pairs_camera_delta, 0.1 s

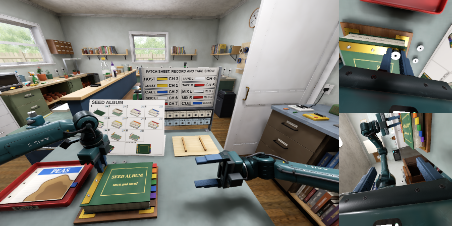R 94 189 370, -100 9 -4, 6 90 42, 96. L -271 216 474, 1 90 43, 2 -43 90, 19. Base. Camera 479, 0 -90 -43

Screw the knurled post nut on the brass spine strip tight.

R: position x=+0 y=+0 z=+0 | L: position x=+0 y=-1 z=+1 rotation rx=+0.5 ry=+27.6 rz=+13.1 grip=-5 | base forward=+0 left=+0 turn_left=+0.0
